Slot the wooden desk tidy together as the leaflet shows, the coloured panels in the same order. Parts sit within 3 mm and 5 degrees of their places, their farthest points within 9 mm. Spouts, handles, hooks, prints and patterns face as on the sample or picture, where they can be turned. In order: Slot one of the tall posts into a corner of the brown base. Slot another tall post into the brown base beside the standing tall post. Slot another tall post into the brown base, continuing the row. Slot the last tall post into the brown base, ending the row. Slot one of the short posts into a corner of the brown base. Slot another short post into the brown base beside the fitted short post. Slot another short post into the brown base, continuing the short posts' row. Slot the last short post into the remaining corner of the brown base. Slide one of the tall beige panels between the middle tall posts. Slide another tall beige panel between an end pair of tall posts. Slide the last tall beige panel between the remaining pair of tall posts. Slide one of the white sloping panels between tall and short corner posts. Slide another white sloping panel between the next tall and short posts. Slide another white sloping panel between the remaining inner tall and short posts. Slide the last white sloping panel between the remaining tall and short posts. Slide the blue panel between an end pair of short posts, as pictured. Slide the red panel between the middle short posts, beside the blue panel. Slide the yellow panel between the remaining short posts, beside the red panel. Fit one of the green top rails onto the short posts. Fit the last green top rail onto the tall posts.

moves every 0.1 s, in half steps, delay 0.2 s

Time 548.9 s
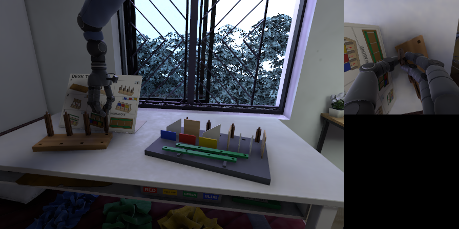C518 R423558438501600494463495407005t500484676i515517678m485506676e490428371

R497506500
R499506498
R499506498
hold
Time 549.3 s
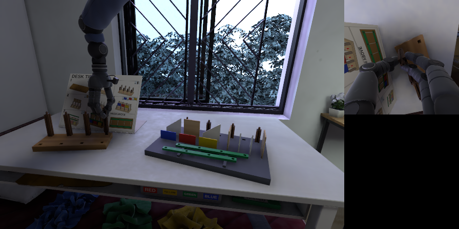C518 R423559438501600493463494408005t500484676i515517678m485506676e490430371

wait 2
Rt500502499i500497499
Rt500500501i500500501
R497498497t500498500i500501500m500502500
Rt500497500i500503500m500503500
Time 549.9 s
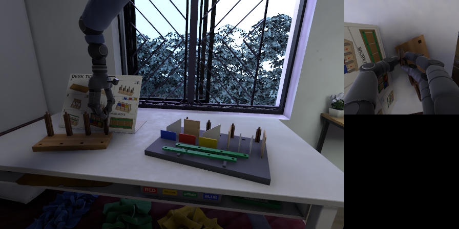C518 R423560438501600493463494408006t500483677i515518678m485506676e490430371

Rt500496499i500504499m500505500
R497498500t500492500i500508500m500513501
Rt500494500i500506500m500513501
Ri500502501m500511502
Rm500506501
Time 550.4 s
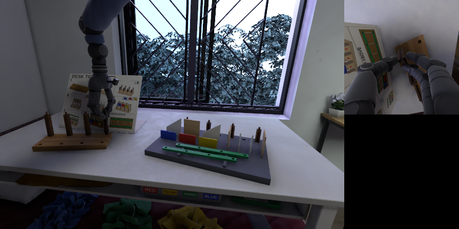C518 R423560438501600493463494408022t500476676i515524677m485517677e490430371

Rm500504501
hold
R499496498
R499490498
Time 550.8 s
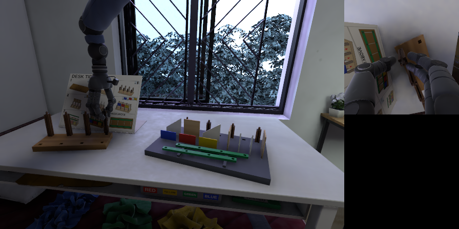C518 R423560438501600493463494408026t500475676i515524678m485524678e490430371

R497482500
R496468498
R496452498
R497448497503500500500i500501500
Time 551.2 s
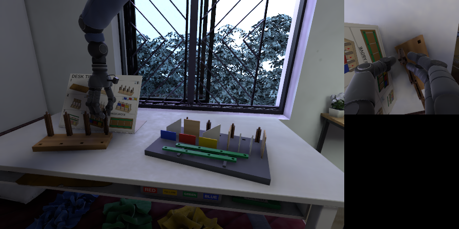C518 R423557438501600493462494408026t500475676i515524678m485524678e490428370

R496456493504500499500
R495470486510500496500
R494480478518498493500
R495488473522498492500
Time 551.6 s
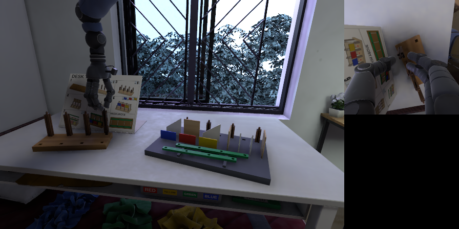C518 R423548436502600499463500407027t500475676i515524678m485524678e493423367

R493492474522500492500e520488477
R493496477519500494500
R496498483515500495500
R495506488510500496500
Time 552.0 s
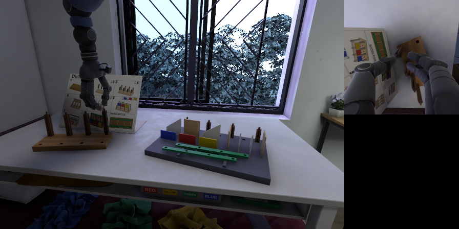C518 R422547432507599512463514408027t500475676i515524678m485524678e497420362

R496514495
R497516497
R499514498
R497512497
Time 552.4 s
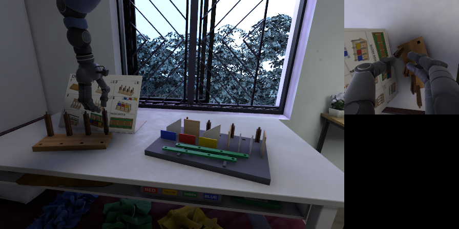C518 R422550431508598517464519409027t500475676i515524678m485524678e498422362

R497512497
R497514497t500499501
R499516498
R499518498
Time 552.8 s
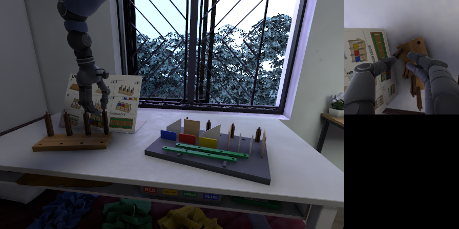C518 R422551431509598517464519409026t500476676i515524678m485524678e498423362

R499520498t500498502
R497520497
Rt500498502
hold
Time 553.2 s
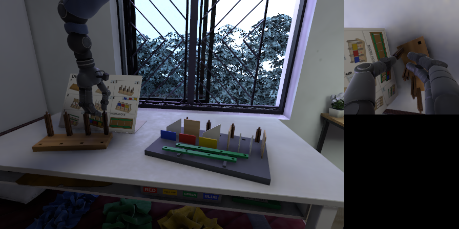C518 R422553431509598518464520409027t500475676i515524678m485524678e498425363

hold
R499506496
R500502497
R499498498
R497494497
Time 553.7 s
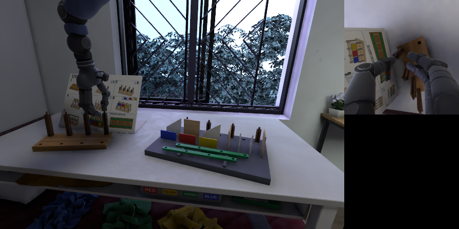C518 R422553431509598518464520409027t500475677i515524678m485524678e498425363

R497490497t500498501
R499488498
R502482499t500499500
R509478498t500501499e506486489
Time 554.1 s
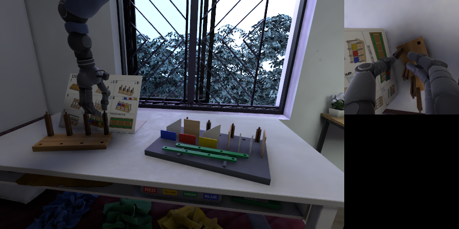C518 R423552431508598517464519409028t500473678i515524678m485524678e498424362

R531474497498504501500e519484476
R557474495497506500500
R584480496496508501500
R601488494496510501500
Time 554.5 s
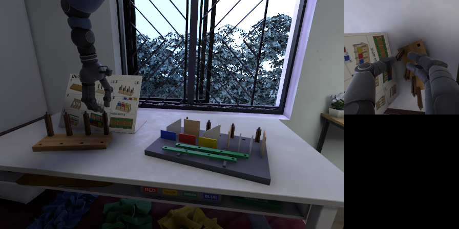C518 R431547430509598515461518410027t500474677i515524678m485524678e502420357

R611494496496512501500e552508438
R610498495496512501500e545506442
R610502495496510501500e541510446
R611502494496510501500e541510443
